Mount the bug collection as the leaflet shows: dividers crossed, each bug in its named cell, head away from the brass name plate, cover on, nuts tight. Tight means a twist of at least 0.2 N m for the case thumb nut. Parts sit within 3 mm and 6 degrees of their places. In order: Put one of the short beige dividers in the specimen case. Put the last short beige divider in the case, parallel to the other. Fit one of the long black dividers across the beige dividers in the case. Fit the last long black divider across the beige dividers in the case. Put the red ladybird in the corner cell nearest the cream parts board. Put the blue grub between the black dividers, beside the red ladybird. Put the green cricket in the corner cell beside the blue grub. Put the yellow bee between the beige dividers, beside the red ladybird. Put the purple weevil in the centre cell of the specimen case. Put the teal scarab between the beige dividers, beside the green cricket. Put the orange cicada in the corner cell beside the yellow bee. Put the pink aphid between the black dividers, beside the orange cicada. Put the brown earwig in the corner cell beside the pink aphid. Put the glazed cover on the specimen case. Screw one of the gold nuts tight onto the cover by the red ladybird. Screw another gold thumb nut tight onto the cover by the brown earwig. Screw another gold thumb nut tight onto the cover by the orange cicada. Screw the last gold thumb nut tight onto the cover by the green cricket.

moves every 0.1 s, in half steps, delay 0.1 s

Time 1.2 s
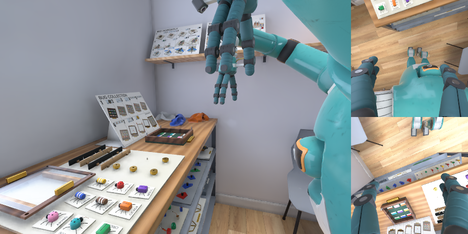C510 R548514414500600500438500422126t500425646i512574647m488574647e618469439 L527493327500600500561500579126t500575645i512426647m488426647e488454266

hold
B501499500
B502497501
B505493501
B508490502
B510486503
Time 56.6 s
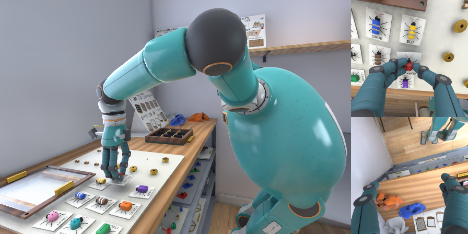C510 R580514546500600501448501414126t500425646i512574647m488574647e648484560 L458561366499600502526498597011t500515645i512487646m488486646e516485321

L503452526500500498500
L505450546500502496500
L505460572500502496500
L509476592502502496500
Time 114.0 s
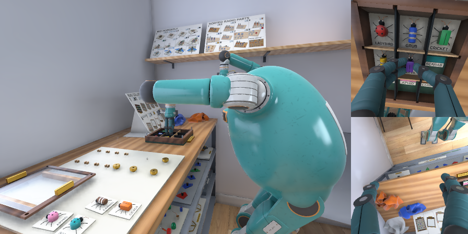C510 R580514546500600501448501414126t500425646i512574647m488574647e648483560 L490567492496600495529506595012t500515646i512487647m488486647e476505422

hold
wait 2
Lt500493497i500506497m500505498
L500498498t500498499i500502499m500502499
L500494498t500501500i500499500m500499500
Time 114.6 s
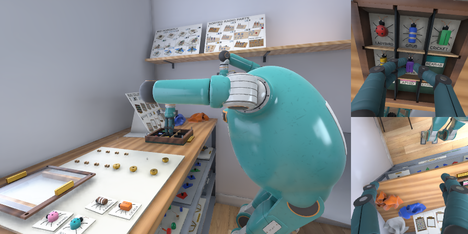C510 R580514546500600501448501414126t500425646i512574647m488574647e648483560 L490567492496600495529506595012t500515646i512487647m488486647e476505422

L500490500t500502500i500498500m500498500
L498476500t500503500i500496500m500496500
L497460494500498498500t500504500i500496500m500496500
L494442480500492498500t500506500i500492500m500493500
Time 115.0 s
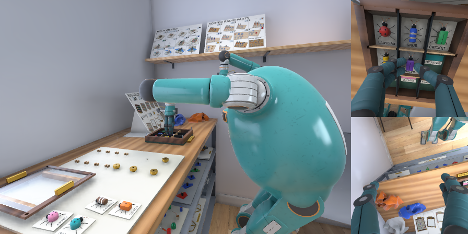C510 R580514546500600501448501414126t500425646i512574647m488574647e648483560 L490563492496600495529506595018t500519646i512484647m488484647e476504422

L490432465500484500500
L484442441500480500500
L478460420500476500500
L472480404500474498500
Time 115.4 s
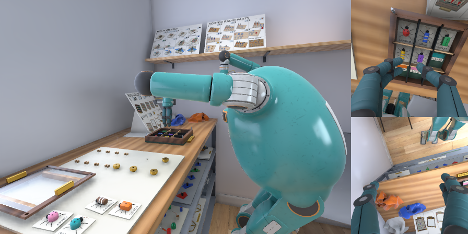C510 R580514546500600501448501414126t500425646i512574647m488574647e648483560 L488551484497600496519505598029t500524646i512478647m488478647e474497414

L470492397502474498500
L469500393500472498500
L469502393500472500500
L469502393500472500500
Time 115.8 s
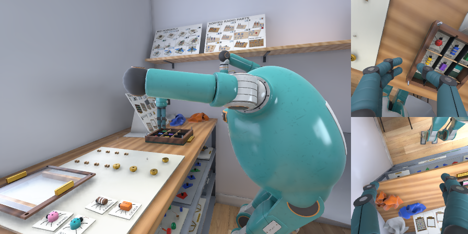C510 R580514546500600501448500414126t500425646i512574647m488574647e648483560 L481549459499600496496504600030t500524646i512477647m488477647e470496391

L469500393500472498500e521486387
L469500395500472498500e531480388
L469500395500474500500
L469498393500474500500
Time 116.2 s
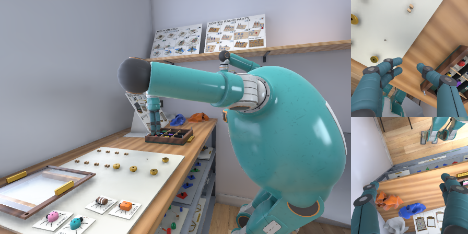C510 R580514546500600501448500414126t500425646i512574647m488574647e648483559 L474549436500600497475503597030t500524646i512477647m488477647e475493366

L471502392500472500500
L469500393502472500500
L469500393502472500500
L469500393500472500500
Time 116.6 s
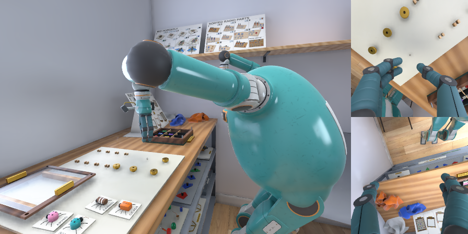C510 R580514546500600501448501414126t500425646i512574647m488574647e648483559 L468549412500600498456502590030t500524646i512477647m488477647e487489344

L469500393500472500500
L469500395500472500500
L469500395500474500500
L469500393502474500500e561482466
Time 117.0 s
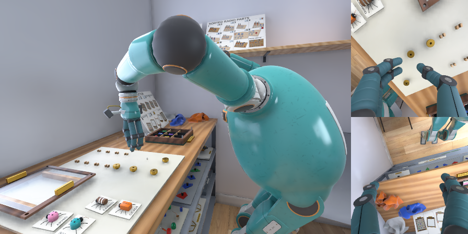C510 R580514546500600501448501414126t500425646i512574647m488574647e648483559 L461549388501600499438501578030t500524646i512477647m488477647e502483330

L469500393500472502500e554486473
L469500393500472502500e546488479
L469500391500472502500e539488484
L469500393500472500500
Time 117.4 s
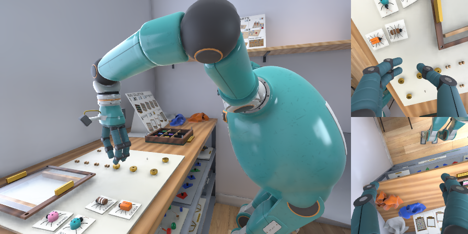C510 R580514546500600501448501414126t500425646i512574647m488574647e648483560 L455549365500600500423500564030t500524646i512477647m488477647e514480324

L469500395500472500500
L469506395500472502500
L472512396500474502500
L475528414500476502500
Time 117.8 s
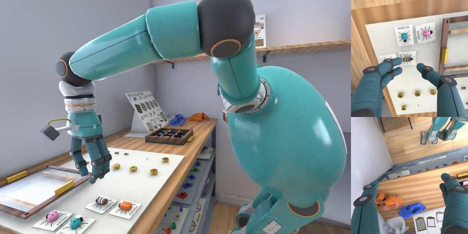C510 R580514546500600501448501414126t500425646i512574647m488574647e648483560 L448549341500600501411499546030t500524646i512477647m488477647e519478322

L482542440500480502500
L488542465500486500500
L496534484498492500500
L500520496
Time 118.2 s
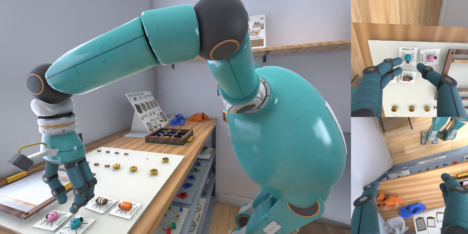C510 R580514546500600501448501414126t500425646i512574647m488574647e648483560 L445557330499600502406499534030t500524646i512477647m488477647e517479323

hold
hold
hold
L500514502500498502500t500498499i500502499m500502499
L500530504498498502500t500494498i500504499m500504499
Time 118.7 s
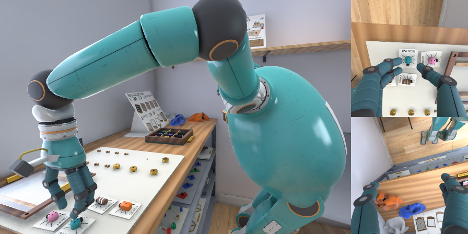C510 R580514546500600501448501414126t500425646i512574647m488574647e648483560 L445559329499600501406499534030t500524646i512477647m488477647e517479323

L500538504496498500500t500498500i500501500m500501500
L500536502t500497499i500503499m500502499
L500528500t500500501i500501501m500501501
L500516500t500498500i500502500m500501500
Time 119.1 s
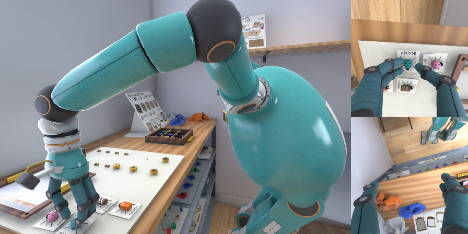C510 R580514546500600501448501414126t500425646i512574647m488574647e648483560 L445566330499600499405499532024t500520645i512479646m488480646e515480323

L500506500t500495499i500504499m500504499
Lt500501500i500500501m500500501
Li500499501m500499501
Lt500503501
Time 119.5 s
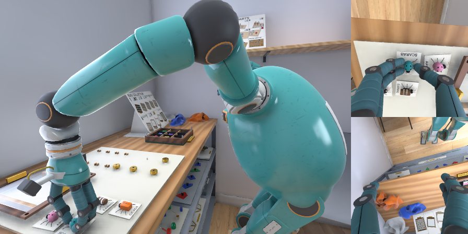C510 R580514546500600501448501414126t500425646i512574647m488574647e648483560 L445568330498600499405499532018t500517644i512482646m488482646e514480324

Lt500497501i500503501m500503501
Li500505500m500504500
Lt500495500i500505500m500505500
Lt500498499i500502499m500501499
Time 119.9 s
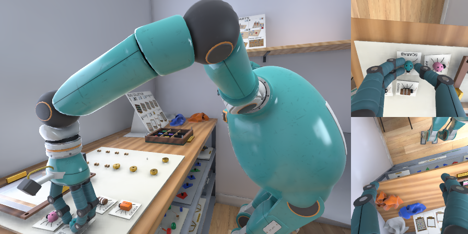C510 R580514546500600501448501414126t500425646i512574647m488574647e648483560 L445568330499600499405499532017t500518646i512484647m488484647e514480324

Lt500496498i500503499m500503499
Lt500494497i500504498m500504498
Lt500494498m500504499
Li500504499
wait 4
L500500500
L500496500
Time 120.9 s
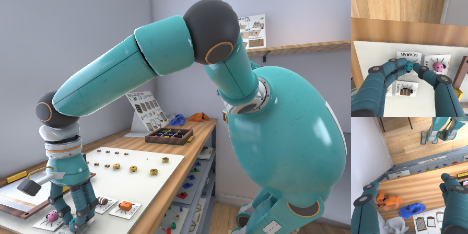C510 R580514546500600501448501414126t500425646i512574647m488574647e648483560 L445568330498600499405499532012t500515645i512487646m488486646e514480324

L500492500
L498482500
L498474500e509502493
L500472500
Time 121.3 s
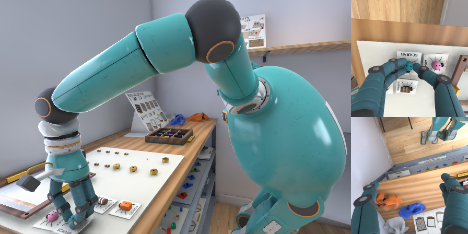C510 R580514546500600501448501414126t500425646i512574647m488574647e648483560 L445566330498600499405499532012t500515645i512486646m488486646e515480323

L500476500
L500486500
L500494500
hold
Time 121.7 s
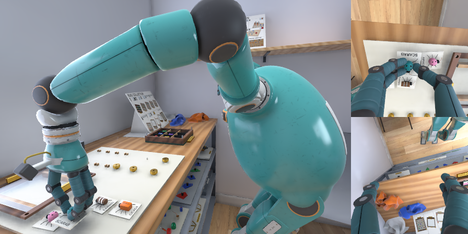C510 R580514546500600501448501414126t500425646i512574647m488574647e648483559 L445561330498600499405499532012t500515645i512486646m488486646e516480322

hold
L500482504
L503462510500496500500
L509450525500490500500
L515450547502484500500
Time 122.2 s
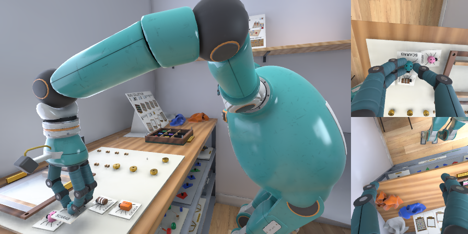C510 R580514546500600501448501414126t500425646i512574647m488574647e648483559 L445557331498600499405499531012t500515645i512486646m488486646e518479322

L521462574502478500500
L525478594502476500500
L528490602504474500500
L531496605504474500500
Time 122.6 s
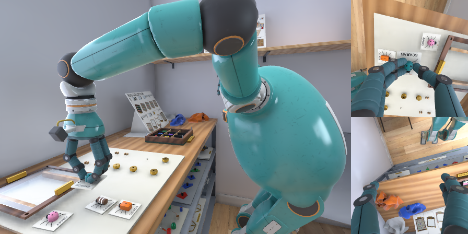C510 R580514546500600501448501414126t500425646i512574647m488574647e648483559 L449549346498600499401498516012t500515645i512486646m488486646e520477322

L531500607502474500500e480510506
L531502605502474502500e475514507
L531500605504474502500
L531498605504472500500
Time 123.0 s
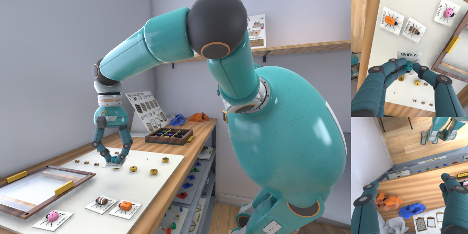C510 R580514546500600501448501414126t500425646i512574647m488574647e648483560 L456549369496600500400496497012t500515645i512486646m488486646e516478323

L531502605504472500500
L529500606502474500500
L531500605502474500500
L531500607502472502500
